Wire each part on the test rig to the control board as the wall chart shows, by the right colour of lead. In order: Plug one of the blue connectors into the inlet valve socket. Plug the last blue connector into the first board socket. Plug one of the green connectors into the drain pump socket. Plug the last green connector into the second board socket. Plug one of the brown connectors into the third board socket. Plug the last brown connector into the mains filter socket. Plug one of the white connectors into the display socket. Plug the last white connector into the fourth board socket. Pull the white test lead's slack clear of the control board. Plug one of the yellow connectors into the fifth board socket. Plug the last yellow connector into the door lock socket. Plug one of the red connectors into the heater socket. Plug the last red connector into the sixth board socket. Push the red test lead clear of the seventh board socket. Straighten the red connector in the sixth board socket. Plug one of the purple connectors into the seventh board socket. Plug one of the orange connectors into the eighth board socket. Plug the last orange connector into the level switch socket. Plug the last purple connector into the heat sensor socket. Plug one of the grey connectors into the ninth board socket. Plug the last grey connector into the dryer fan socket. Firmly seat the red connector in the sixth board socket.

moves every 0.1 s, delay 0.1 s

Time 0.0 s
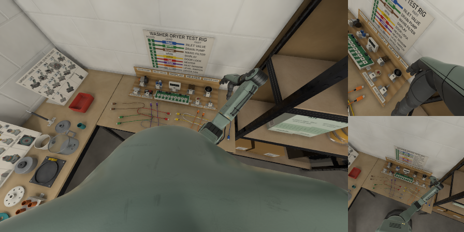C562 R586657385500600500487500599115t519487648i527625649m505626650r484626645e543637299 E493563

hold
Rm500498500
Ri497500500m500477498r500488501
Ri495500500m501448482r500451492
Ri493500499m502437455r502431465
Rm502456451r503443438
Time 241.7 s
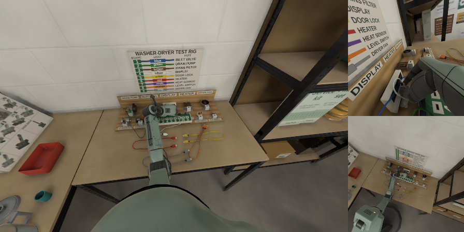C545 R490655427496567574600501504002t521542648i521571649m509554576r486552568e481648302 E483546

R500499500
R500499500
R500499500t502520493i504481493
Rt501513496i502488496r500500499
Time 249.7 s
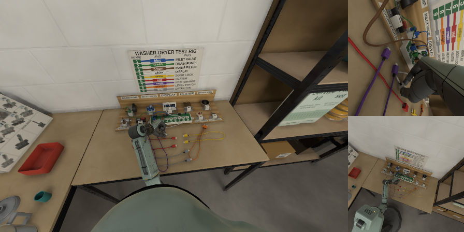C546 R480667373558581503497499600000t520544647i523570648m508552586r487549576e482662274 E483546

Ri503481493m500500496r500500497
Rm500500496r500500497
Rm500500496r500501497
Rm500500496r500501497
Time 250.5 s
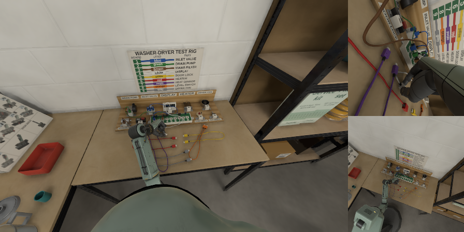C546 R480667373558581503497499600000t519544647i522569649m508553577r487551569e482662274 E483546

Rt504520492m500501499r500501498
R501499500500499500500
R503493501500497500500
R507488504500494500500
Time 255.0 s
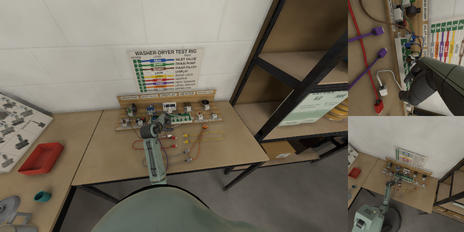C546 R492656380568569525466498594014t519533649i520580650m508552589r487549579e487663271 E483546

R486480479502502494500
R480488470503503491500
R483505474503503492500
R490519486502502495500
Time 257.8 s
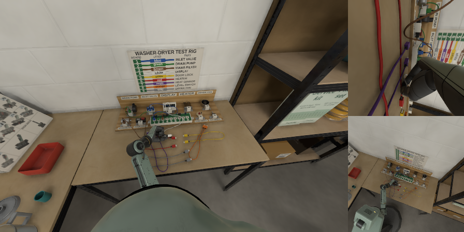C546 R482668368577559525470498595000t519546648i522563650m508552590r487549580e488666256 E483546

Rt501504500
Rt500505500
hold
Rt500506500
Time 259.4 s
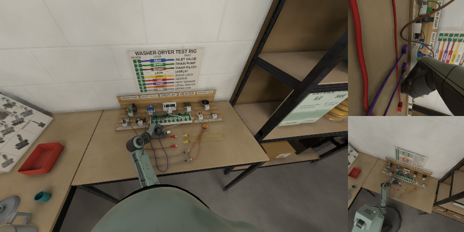C546 R481668374577559525470498596000t518548650i523560650m508553579r487550570e486665262 E483546

Rt502510497i501493498
hold
hold
Rt502505498i500499499m500500502r500500502
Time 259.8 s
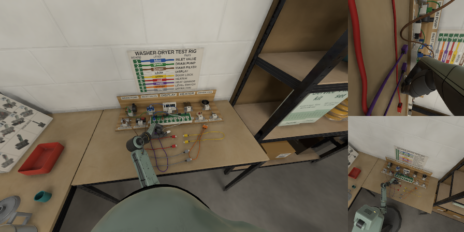C546 R480669374577559525470498595000t517548650i523560650m508553579r487550570e486665261 E483546

Rt502494499i498513502m500499506r500499506
Rt502487499i498517501m500500507r500499507
Ri497519501m500500507r500499507
Ri498518499m500500505
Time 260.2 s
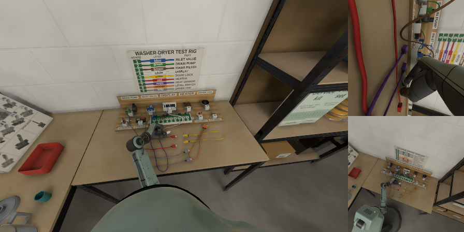C546 R480669374577559525470498595007t519537649i521573651m508553587r487549578e486665261 E483546

Ri499508498m500500502
Ri500500499m500500501
R500498500
R500487500
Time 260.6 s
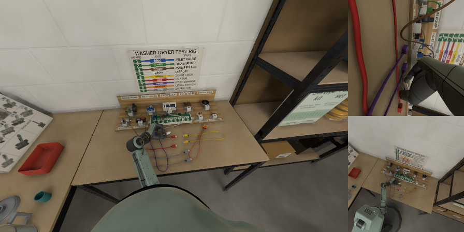C546 R481668374577559525470498595013t519534649i520580650m508552590r487549580e486665261 E483546

R500474500i500498500
R502461501
R504457501
R504480501
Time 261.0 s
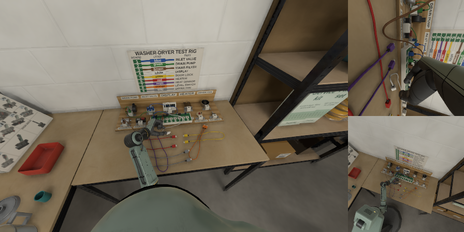C546 R481653374577559526470498595012t519534649i520578650m508552590r487549580e483664268 E483546

R503508502t500499500i500501500
R502517501
R501514500
R500508500
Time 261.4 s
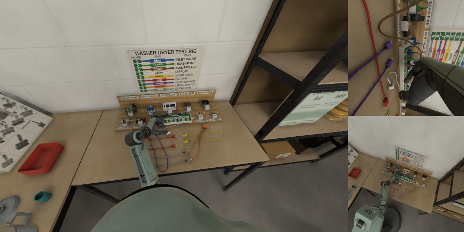C546 R482658374577559525470498595014t519533649i521579650m508552590r487549580e484664266 E483546

R500503500
hold
hold
hold
R501501499500496500500
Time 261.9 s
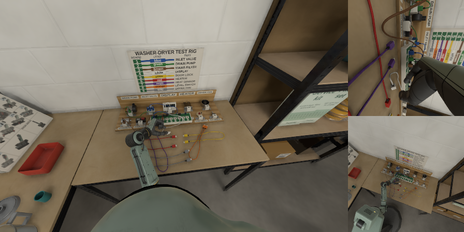C546 R482658374577559525470498595014t519533649i521579650m508552590r487549580e484664265 E483546

R501504498500491500500
R504510497500488500500
R505516497500487500500
R505517498500491501500
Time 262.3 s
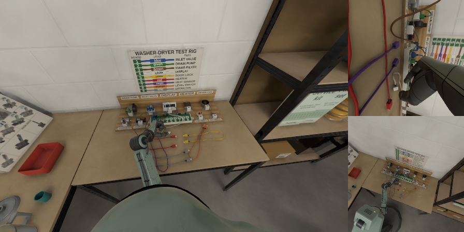C546 R483662374572559537455498589014t519533649i521579650m508552590r487549580e489666258 E483546

R504516499500496501500
R502513500500498500500
R501509501
R501504501
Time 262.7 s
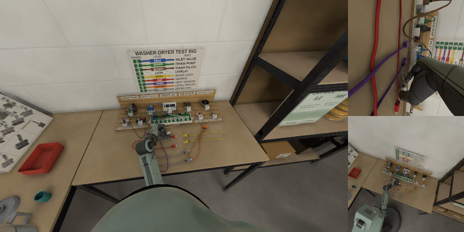C546 R484668374570559540451498587014t519533649i521579650m508552590r487549580e491667253 E483546

hold
hold
Rt501502500
Rt501503500i500499500
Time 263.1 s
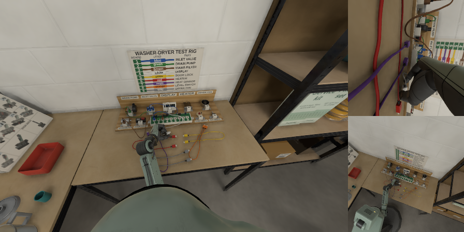C546 R485668374570559540451498587013t519533649i521579650m508552590r487549580e491667253 E483546

Rt501510498i501491498m500500497r500500498
Rt500501500i500498500m499500500r500499500
Rt500504499i500497499m500500499r500500499
Rt501511497i502491497m500500497r500500497
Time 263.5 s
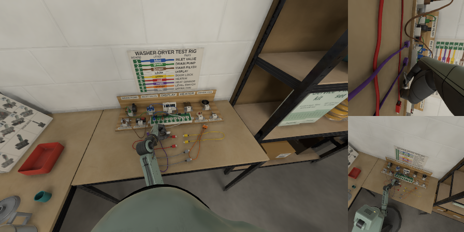C546 R485668374570559540451498587006t520539648i521575649m508552589r487548579e491667253 E483546

Rt502521493i503481493
Rt502519493i503482494m500500496r500500496
Rm500500496r500500497
Ri503483494m500500496r500500497
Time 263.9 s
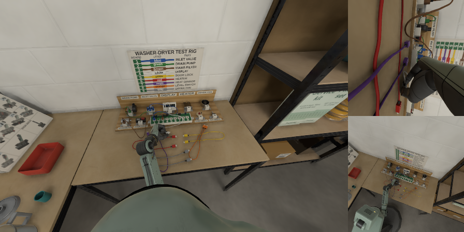C546 R485668374570559540451498587000t520544646i522570648m508553583r487549574e491667253 E483546

Rt502518494m500500496r500501497
Ri503482494m500500496r500501497
Rt502519493m500500496r500501497
R500498500t502520493i503481493r500501497
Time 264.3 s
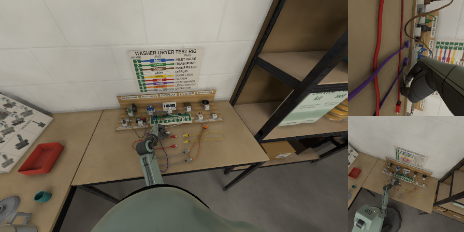C546 R485668374570559540451498587000t520544647i522570649m508553578r487550570e491667253 E483546

R500487498i503480492m500501498
R501473496500501501500
R504459492499502506500m500501499r500501499
R508450488497504514500
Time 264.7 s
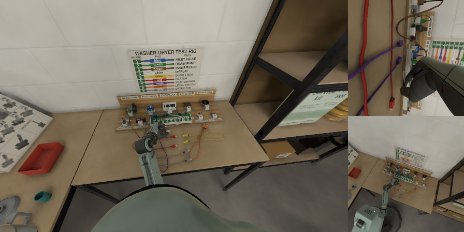C546 R485658372568562539452497588000t520544647i522570649m508554576r487551568e490666257 E483546

R511452487495507523500
R514458490493509530500
R515469498491510534500
R515480507491511535500
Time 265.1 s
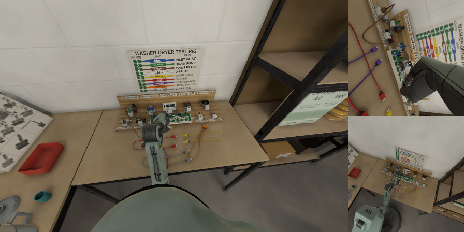C546 R489641367540588526466488593000t520544647i522570649m508554576r487551568e490662276 E483546

R514490517491511534500
R514497525492511534500
R513504533492511534500
R513511540493510534500
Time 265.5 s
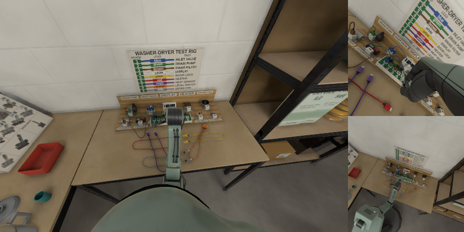C546 R493640377493599511489488599000t520544647i522570649m508554576r487551568e500655291 E483546

R511517545494509531500
R509521547495509528500
R505521542496507522500
R503520533498505515500
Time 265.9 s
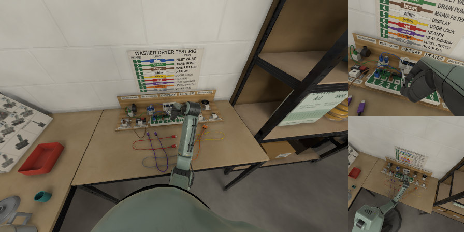C546 R495647396454589504503497600000t520544647i522570649m508554576r487551568e508651297 E483546

R501516523500504508500
R500511514
R499506507
hold
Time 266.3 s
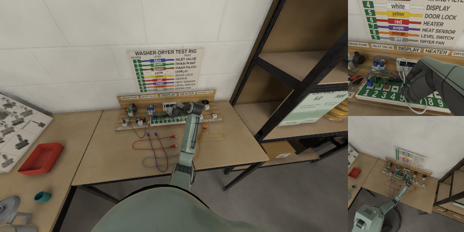C546 R495652403448585505506498600000t520544647i522570649m508554576r487551568e509650298 E483546

hold
R500501500
hold
R500500500
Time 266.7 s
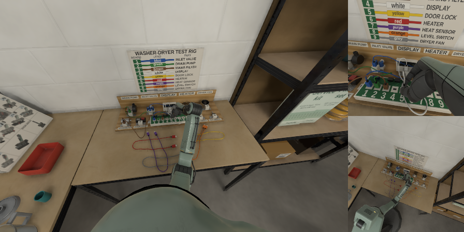C546 R495653403449586505507498600000t520544647i522570649m508554576r487551568e509650298 E483546

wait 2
R495500501
R489500501500499500500
R485500501
R485501501501499501500
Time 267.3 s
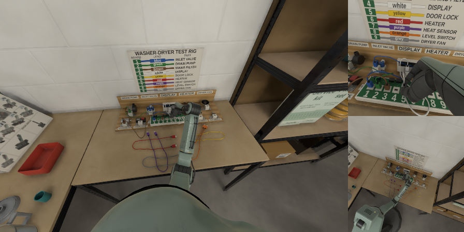C546 R492653404448586505506498600000t520544647i522570649m508554576r487551568e507650298 E483546

R488502501501498502500
R490503501
R494503501
R497504500
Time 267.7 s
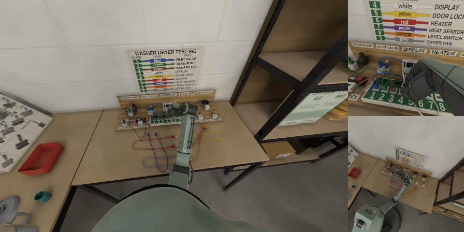C546 R486653404447585505504497600000t520544647i522570649m508554576r487551568e505651298 E483546

hold
R499501500
hold
R500500500
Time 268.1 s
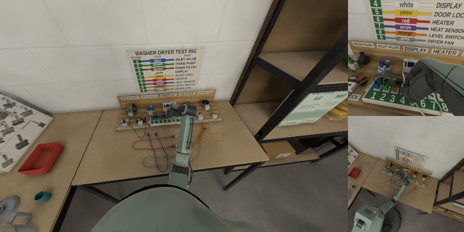C546 R486654404447585505504497600000t520544647i522570649m508554576r487551568e505651297 E483546

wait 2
R500501500
R500502500
R500503499
R501503500
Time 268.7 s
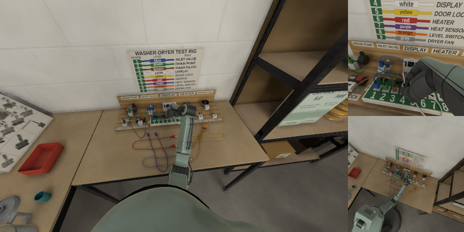C546 R486655404447585505504497600000t520544647i522570649m508554576r487551568e505651297 E483546

hold
R500501501
R500501499
R500501498
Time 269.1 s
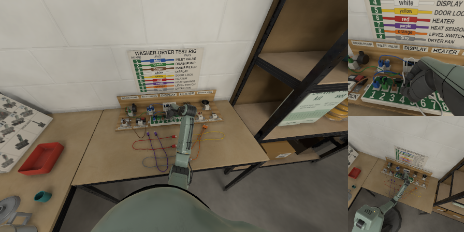C546 R486656404447585505504497600000t520544647i522570649m508554576r487551568e505652297 E483546

R500501498
hold
R500501500
R500501501
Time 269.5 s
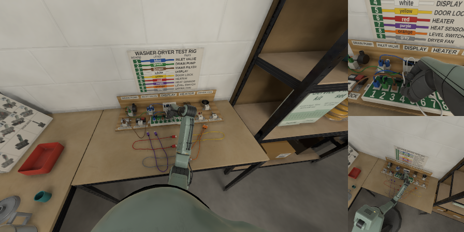C546 R486656404447585505504497600000t520544647i522570649m508554576r487551568e505652297 E483546

Rt503521492
hold
hold
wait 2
R499502500
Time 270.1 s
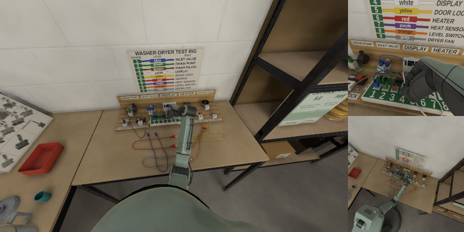C546 R486656404447585505504497600000t520544647i522569649m508554576r487551568e505652297 E483546

R499503500
R500504500
R500504500
hold
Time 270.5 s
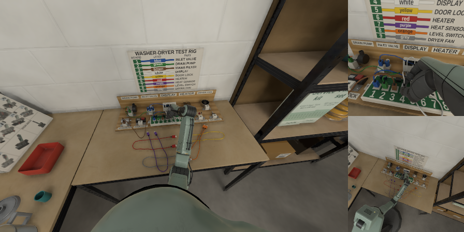C546 R486657404447585505504497600000t521545647i522569649m508554576r487551568e505652297 E483546

hold
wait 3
R499504500500499499500
R499506500
R499508500499499499500
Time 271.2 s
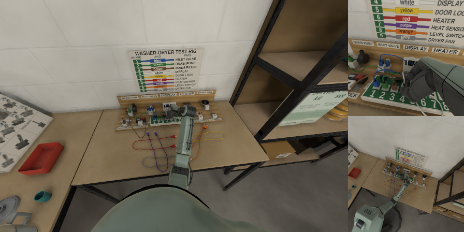C546 R486657404447585505503496600000t521545647i522569649m508554576r487551568e505652297 E483546

R499510500
R499511500
R499512500
R499511500
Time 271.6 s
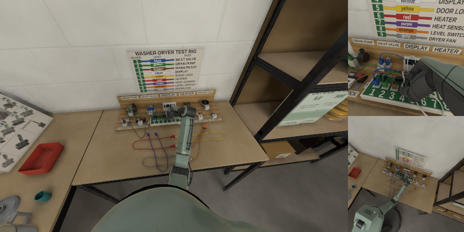C545 R486659405448585505503496600000t522544647i522569648m508554576r487551568e505652297 E483546

hold
hold
hold
R499505500
R499501500
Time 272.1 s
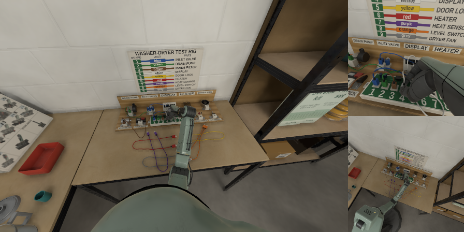C545 R486658405448585504503496600000t522545647i522569648m508554576r487551568e505652297 E483546

R499499500
R500497499
R500497499
hold
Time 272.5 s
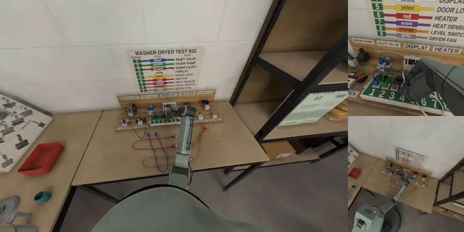C546 R486658404448585504503497600000t521545647i522570649m508554576r487551568e505652296 E483546

hold
R500500500
R500503500t502518494i503482494
Rt501514495i502486495
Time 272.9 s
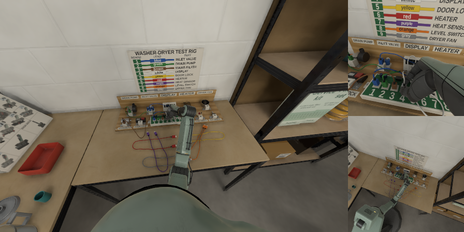C546 R486658404448585504503497600000t521545647i522570649m508554576r487551568e505652297 E483546

Rt501509497i501491497
Rt500503499i500497499
R500502499t499500500i500500499
Rt499500500i500501500
Rt500499500
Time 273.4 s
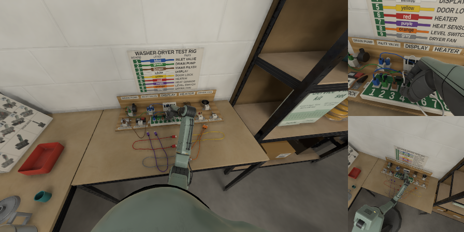C546 R486658404448585504503497600001t521543648i522572649m508554576r487551568e505652296 E483546

hold
Rt500499500i500500499
R500499499
R500498499
Ri500499500
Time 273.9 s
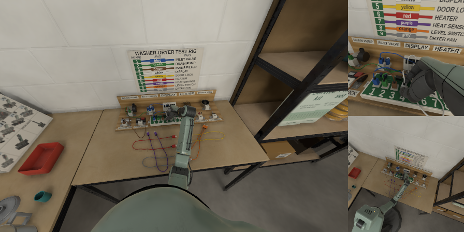C546 R486658404448585504503497600003t521542648i522573649m508554576r487551568e505652296 E483546

hold
R500499500
Ri500498500
R500498500
R504489499
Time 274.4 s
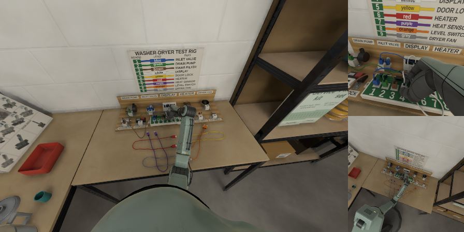C546 R486658404448585504503497600002t521542648i522573649m508554576r487551568e505652297 E483546

R509478499i500498499
R514467499
R519460498t500496500i500501500m500499505r500498504
R528462497500501500500t499495500i499503501r500497507
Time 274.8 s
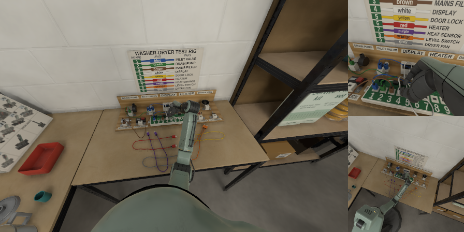C546 R492644403448585504503497600002t521541648i522572648m508553577r487551569e509648302 E483546

R537472495499501500500t499496501m500499509r500497508
R541486491499499500500i499502501m500500505r500499507
R541498489500497500500m500501505r500500505
R532503491t500499500m500500503
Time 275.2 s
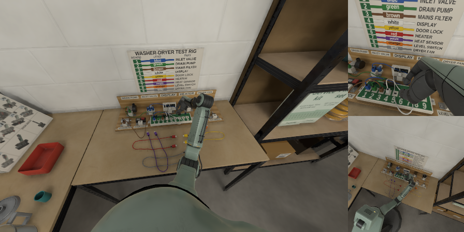C546 R509637400448585504502497600008t520537649i521575650m508553585r487548578e518644304 E483546

R522503493m500500503
R514502496m499500502
R510501498500501500500m499500502
R506500499m500500502
